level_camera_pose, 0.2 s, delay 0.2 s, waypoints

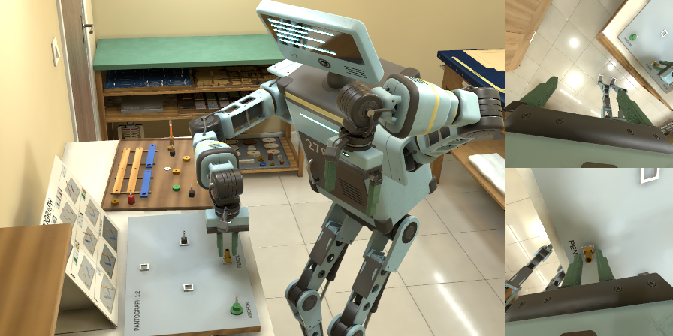R -53 1010 1407, 0 100 0, -99 0 -14, 25. L 212 678 1138, 0 100 0, -60 0 80, 110. Base. Camera 1067, 1 47 88, 100 -1 0
R487752602500600500401500486025 L553670535500600500440500580110 B500500500

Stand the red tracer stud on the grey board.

R477740612500600500401500486028 L553669535500600500440500580110
